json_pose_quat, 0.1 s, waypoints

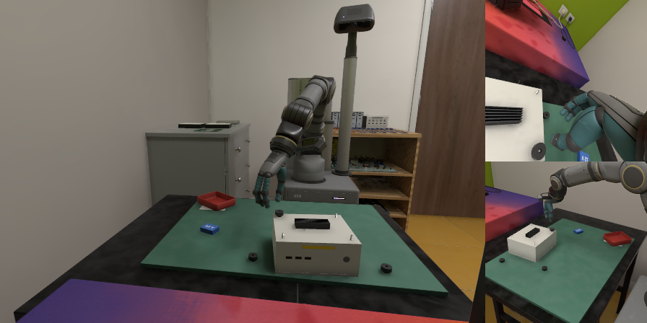R 608 -111 796, 0 0 -100, 81 -59 0, 32, tips 12 17 104, 20 62 105, 5 61 105. Base. Camera 1182 -65 1010, -96 -19 -21, -20 98 0
{"arm": {"position": [0.608, -0.111, 0.796], "rotation": [0.002, -0.892, -0.453, -0.001], "gripper": 0.032, "thumb": [0.012, 0.017, 0.104], "index": [0.020, 0.062, 0.105], "middle": [0.005, 0.061, 0.105]}, "base": [0.000, 0.000, 0.000]}

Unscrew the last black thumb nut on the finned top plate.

{"arm": {"position": [0.582, -0.096, 0.791], "rotation": [0.002, -0.932, -0.361, 0.000], "thumb": [0.013, 0.018, 0.104], "middle": [0.006, 0.061, 0.105]}}
